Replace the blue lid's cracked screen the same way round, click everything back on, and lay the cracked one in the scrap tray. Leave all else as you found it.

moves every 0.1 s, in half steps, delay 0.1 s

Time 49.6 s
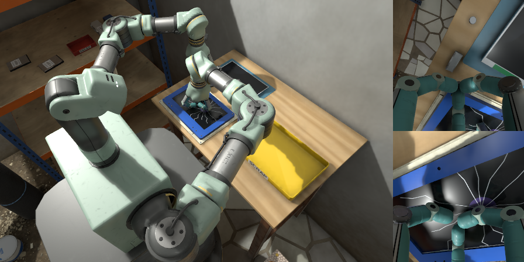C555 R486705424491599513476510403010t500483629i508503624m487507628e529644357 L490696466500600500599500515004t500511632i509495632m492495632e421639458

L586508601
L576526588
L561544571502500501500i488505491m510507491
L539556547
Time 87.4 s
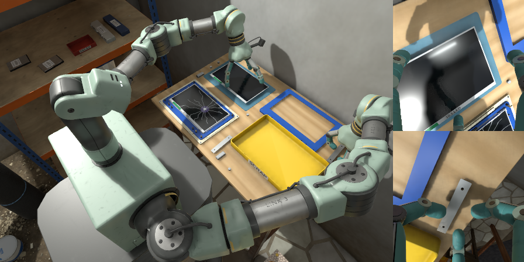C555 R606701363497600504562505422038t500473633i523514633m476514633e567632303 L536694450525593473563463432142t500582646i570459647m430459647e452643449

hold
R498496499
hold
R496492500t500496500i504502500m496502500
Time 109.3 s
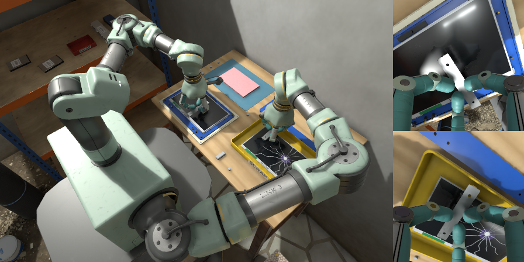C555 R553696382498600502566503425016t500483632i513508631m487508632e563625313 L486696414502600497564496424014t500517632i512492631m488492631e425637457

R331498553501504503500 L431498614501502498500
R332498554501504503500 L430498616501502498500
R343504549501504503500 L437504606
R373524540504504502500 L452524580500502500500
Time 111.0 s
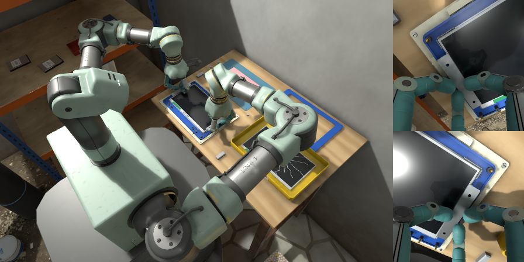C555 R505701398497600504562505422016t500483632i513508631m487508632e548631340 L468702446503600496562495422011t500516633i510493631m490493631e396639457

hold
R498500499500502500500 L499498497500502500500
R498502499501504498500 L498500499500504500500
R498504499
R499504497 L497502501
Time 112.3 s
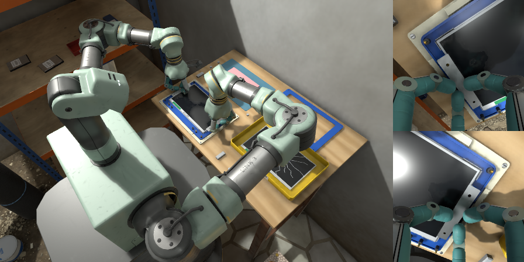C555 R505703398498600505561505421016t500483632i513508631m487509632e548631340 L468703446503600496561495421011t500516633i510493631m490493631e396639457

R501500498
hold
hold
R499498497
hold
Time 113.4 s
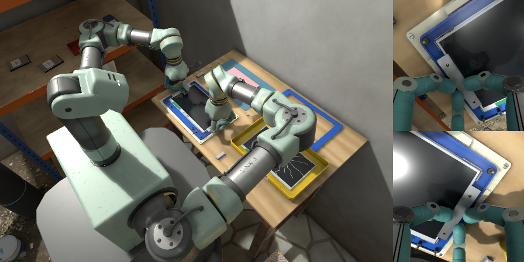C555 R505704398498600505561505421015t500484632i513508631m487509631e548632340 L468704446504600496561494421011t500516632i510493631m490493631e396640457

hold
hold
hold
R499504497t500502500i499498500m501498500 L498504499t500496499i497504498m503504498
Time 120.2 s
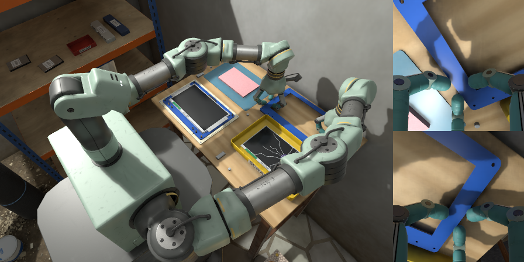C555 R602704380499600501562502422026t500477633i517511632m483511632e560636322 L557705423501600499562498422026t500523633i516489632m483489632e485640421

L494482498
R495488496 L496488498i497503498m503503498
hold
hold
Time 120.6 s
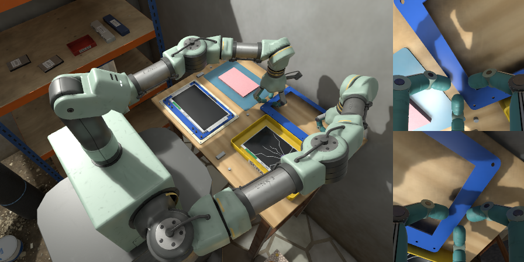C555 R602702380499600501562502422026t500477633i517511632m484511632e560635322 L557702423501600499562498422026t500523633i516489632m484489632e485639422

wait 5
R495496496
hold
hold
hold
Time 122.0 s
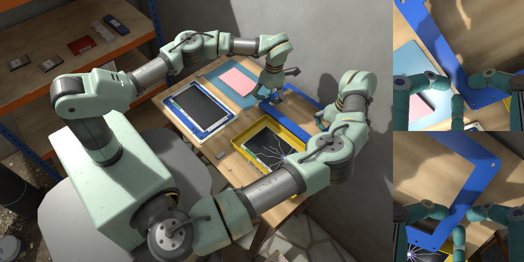C555 R598697380499600501562502422026t500477633i517511632m483511632e561630319 L553697424501600499562498422025t500523633i516489632m484489632e481635426

R348494526 L348492526
R337496527 L336496529
R331498527 L330498529
R329498526 L328498528
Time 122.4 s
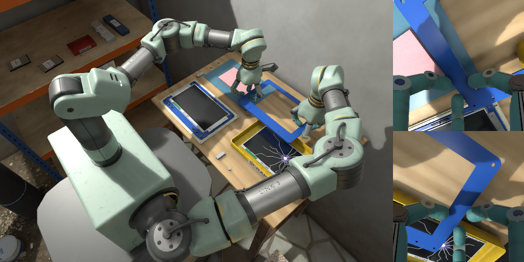C555 R577695384499600501562501422026t500477633i516511632m484511632e562626314 L532695428502600499562498422025t500523633i516489632m484489632e461634443

R329496526 L328498528501498503500
R330498529 L328498528
R330498529501500503500e473510560 L328498528
R330498529 L328498528
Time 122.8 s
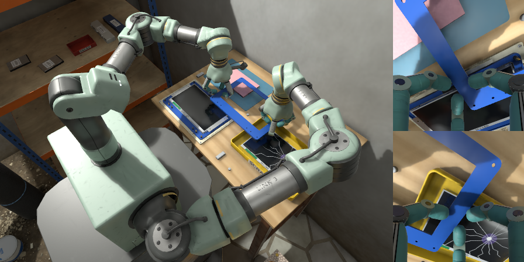C555 R550695388500600501562501422026t500477633i516511632m484511632e560624319 L506695432502600500562498422025t500523633i516489632m484489632e437634454

R331498527 L328498528
R331498527 L331498527
R333500526 L333498526
R359512521 L359508521
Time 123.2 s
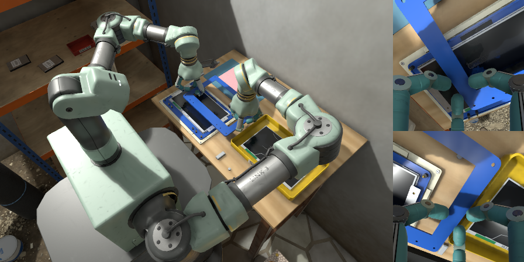C555 R524695393499600502562502422026t500477633i516511632m484511632e555625329 L479695437502600500563499422025t500524633i516490632m484489632e411635458

R399532514 L401530515m501504498
R443540507 L445538507
R478532502 L478532502
hold
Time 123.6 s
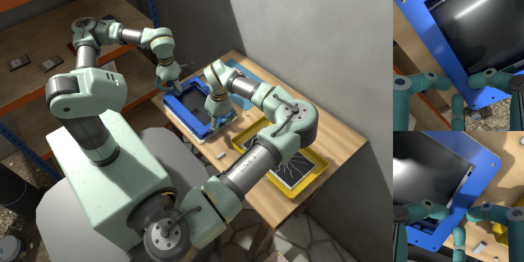C555 R505698396499600502562502422026t500477633i516511632m484511632e548628340 L460699440501600499563499422025t500524632i516490632m484489632e391637456

R499504497
hold
hold
hold
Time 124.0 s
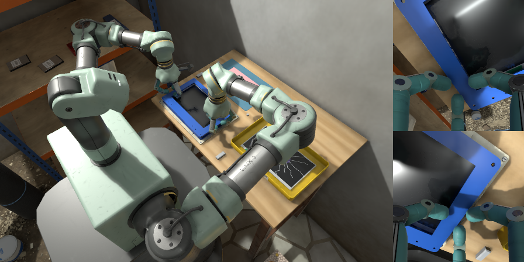C555 R504701397498600502562502422026t500477633i516511632m484511632e547629341 L459701441501600499563499422025t500523633i516489632m484489632e390638455

Ri498496498
R505498498 L503496497
hold
hold
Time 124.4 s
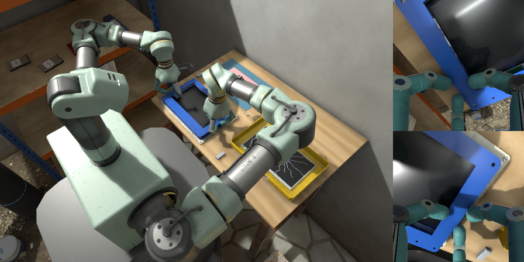C555 R504701397498600502562502422026t500477633i516511632m484511632e547630341 L459701441501600499563499422025t500524633i516489632m484489632e390638455

R502498496
Li498503498
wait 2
R500500496 L500500496
R500502496 L500502496
R502504494 L502504496499500502500
R502504494 L502504496
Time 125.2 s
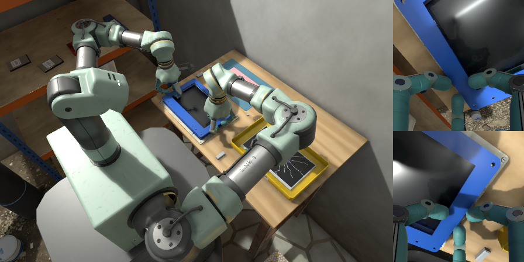C555 R505701397498600502562502422025t500477633i516511632m484511632e547630340 L460701440501600499563499422025t500524633i516489632m484489632e391638456

R502502496
R500502500 L500500500
R498500499 L498498499
R496502498 L496498498
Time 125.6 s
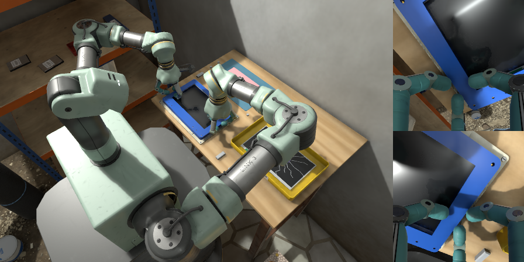C555 R505702396498600502562502422025t500477633i516511632m484511632e548630340 L460702440500600499563499422025t500523632i516489632m484489632e391639456

R497500497 L497500497
R498500495 L498500495
R500500496 L500500496
R502502496 L502502496
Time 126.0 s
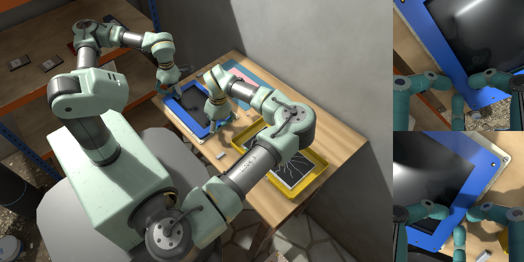C555 R505702397498600501562502422025t500477633i516511632m484511632e547631340 L460702440500600499563499422025t500523633i516489632m484489632e391639456

hold
L501500498
hold
hold
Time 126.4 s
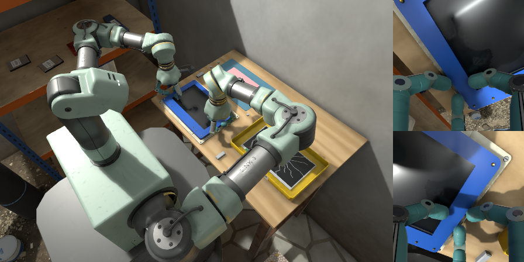C555 R505703396498600502562502422025t500477633i516511632m484511632e548631340 L460703440500600499563499422025t500523632i516489632m484489632e391639456

R499504497 L499502497
R499510497 L499508497
R499516497 L499514497
R499520497 L499518497
Lm500505499
R502516496 Li499504499
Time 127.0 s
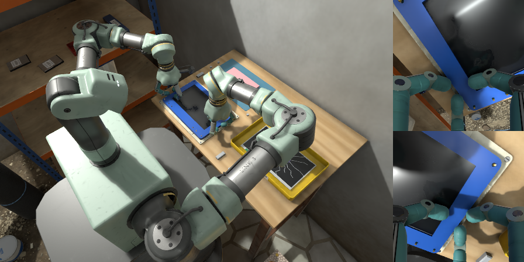C555 R505704397498600502562503422025t500477631i515512631m485512631e548632340 L460704440501600499563499422025t500523631i515489631m484489631e391639456

Lt500496500i500504499
L498512499
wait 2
R502506496t500502501i500497500m500497500 L498504499t500498501i500502500m500503500
R500498496t500498502i505500501m495500501 L498498499t500500501i500500501m501500500
Rt500493502i511503501m489503501 L498496499t500502500i501499500m499499500
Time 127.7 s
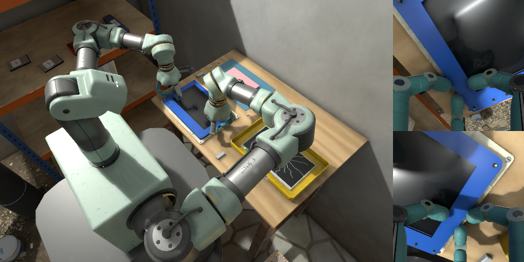C555 R505704397498600503562503422025t500477630i515512631m485512631e548632340 L460704440501600499563499422025t500523630i515489631m485489631e391640456

Rt500491503i512504502m487504502 Lt500503500i503498500m497498500
Rt500491502i509504501m490504501 Lt500504500i504498500m496498500
R499496497t500492503 Lt500508502i510495501m491495501
R499498497t500493503m498501500 Lt500506502i509496501m491496501
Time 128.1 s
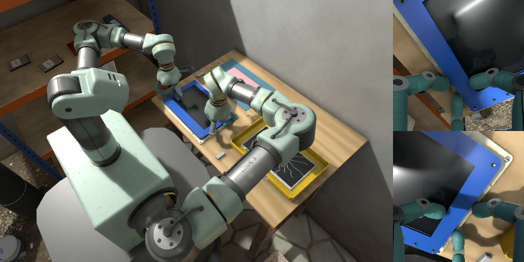C555 R505704396498600502562502422043t500471631i526515633m474515633e548632340 L460704440500600499563499422030t500526630i517487631m483487631e391639456

R499494497500502500500 L501492498500498500500i508497501m492498501
R501478498500520500500 L508468506500486500500
R504460502498542499500 L522446520500470500500i502500500
R518452508498564499500t500499500 L552446548502456501500
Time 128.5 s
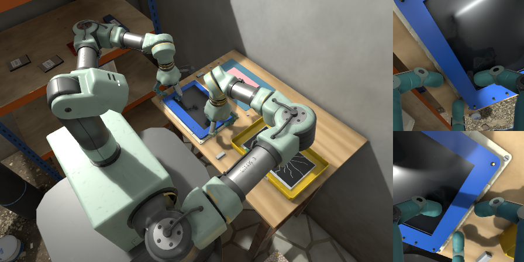C555 R505703396498600502561502421049t500466633i528516633m472516633e548631340 L460703440500600499564499423046t500532632i526484632m474484632e391639456

R535458515498578499500t500503499 L580462574502448501500
R555472523500586500500 L601484596502444501500i501500500
R571486532500588500500 L611494607502444501500
R579494535500590500500 L614496610503444499500
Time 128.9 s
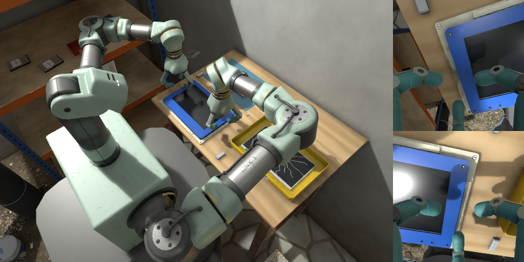C555 R509697399499600501527501404049t500467633i528516633m472516633e548628339 L470696450500600499581500442047t500532632i527484632m473484632e400637457

R580498536498588499500e501522503 L614496610503444499500
R580496536498588499500 L614496610503442499500
R579498535498586499500 L611496607503442499500
R569502531500580500500 L602498599503448499500
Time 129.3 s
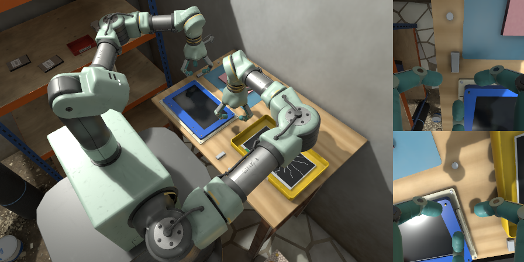C555 R522696405499600501479501402048t500468633i528516633m472516633e549631339 L488696468500600499595500469048t500532632i528484632m473484632e418636458

R559508525500572500500 L591498588503454499500
R545514517500566500500 L581504577503458499500
R528530510498564499500 L563526561502456501500
R516540504499560497500 L544548544504458502500
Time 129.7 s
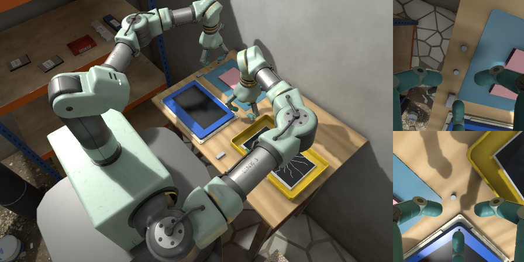C555 R532698409499600500442500419048t500468633i528516633m472516633e548633340 L503696483500600499600500495048t500532632i528484632m473484632e438636454

R506534500501544498500 L524546525504468502500
R501520498501524498500
L502508501
hold
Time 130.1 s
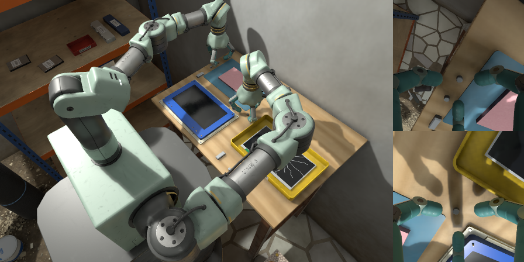C555 R534703410500600500423500437048t500468633i528516633m472516633e548638341 L509703489499600499599501514048t500532632i528484632m473484632e450641450

hold
R499498497
hold
hold
L498496495
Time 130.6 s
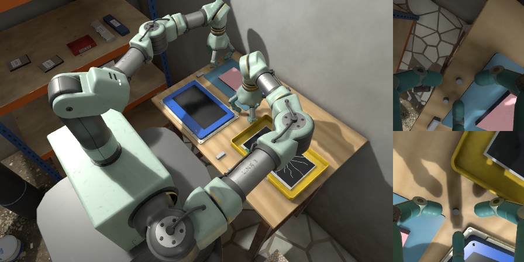C555 R534703410500600500421500438048t500468633i528516633m472516633e548638341 L509703489499600500599501515048t500532632i528484632m473484632e450641450

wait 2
R501500498t500505500i496497500m504498500 L498498495t500496500i496503500m504503500
R503502499t500511500i490494500m510494500 L498500495501500498500t500489500i490506500m510506500
R503504499i490494500m511494500 L498502495m510506500
R502504501i494497500m507496500 L500504496t500494500i491505500m504502500
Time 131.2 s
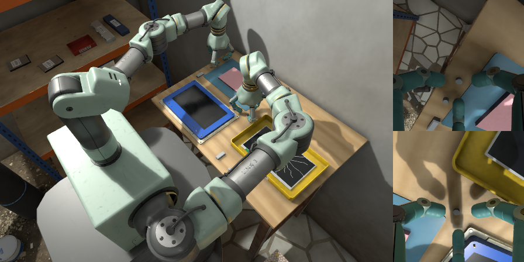C555 R534704411500600500422500438035t500475633i522513633m478513633e548638341 L509704489500600500599500515035t500525633i522487633m478488633e450641450

R502504501t500504500i495498500m505497500 L500504496t500497500i496502500m504502500
R502504501 L500506496498502499500t500498500i497502500
R503506499t500503500 L500506496t500498500
R501508498t500501498i497498498m504498498 L500508496t500501500
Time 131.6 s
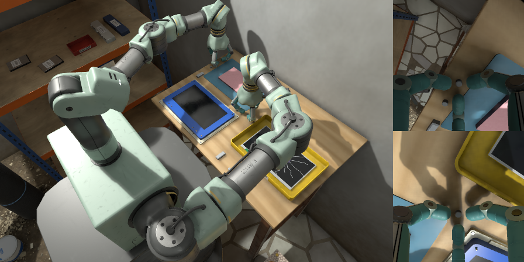C555 R535705411500600500422500438022t500480633i516510633m484509633e547639342 L509705489500600500599500515023t500520633i516491632m483490633e450642450

R499512497t500505496i491494494m509495494 L498508495t500496497i493504496m507504496
R499512497t500501500i500499500m500501500 L498508495t500498500i500500501m501500500
Lt500495498i495503497m506503497
Rm495503503 L497502497t500500502i503498502m497499502
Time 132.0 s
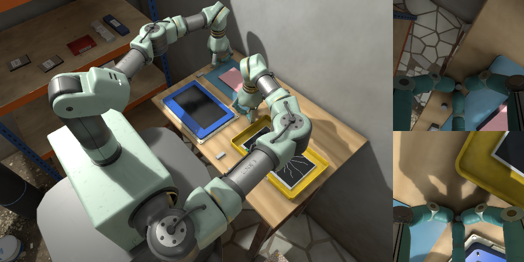C555 R535707411500600500422500438013t500483631i512507630m488507631e547640342 L510707489500600499599500514016t500518631i513493631m487492631e450643450

Ri502502501
R500498496
hold
Rm499500501
Rt500505500i496498500m504498500 Lt500495500i496502500m504502500
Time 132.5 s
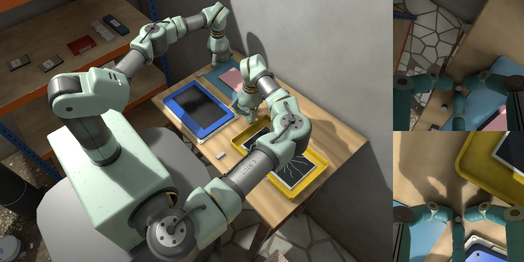C555 R535707411500600500422500438019t500482632i515509632m485509632e547640342 L509707489500600499599500514018t500517632i515491632m485492632e450643450

hold
Rm504498500 Lt500495500m504502500
Rt500504500i496497500m504498500 Lt500496500i496502500m504502500
Rt500504500m504498500 Lt500496500i496502500m504502500
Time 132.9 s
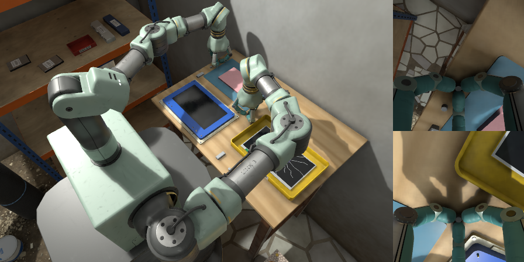C555 R535707411500600500422500438010t500487632i511507632m489507632e547640342 L509707489500600499599500514009t500512632i511493632m489494632e450643450

Ri496498500m504498500 Lt500496500i496502500m504502500
Rt500501499i498499498m502499498 Lt500499499i498502498m503501498
Rt500505496i492495494m508495494 Lt500495495i492505493m509505493
Rt500509492i487492488m513492488 Lt500491492i487508488m514508488
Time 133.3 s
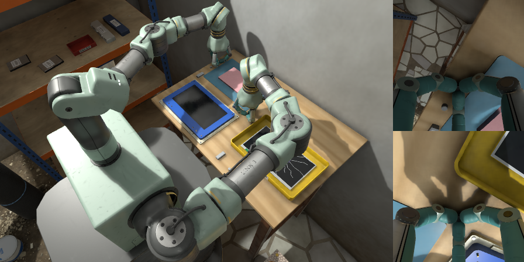C555 R535707411500600500422500438006t500489632i509506632m491506632e547640342 L509707489500600499599500514005t500510633i509494632m490495633e450643450

Rt500510492i486492488m514492488 Lt500490492i486508488m514508488
R499496497t500510493 L498494495
R499490497 L498490495
R499480497500494500500 L496470494
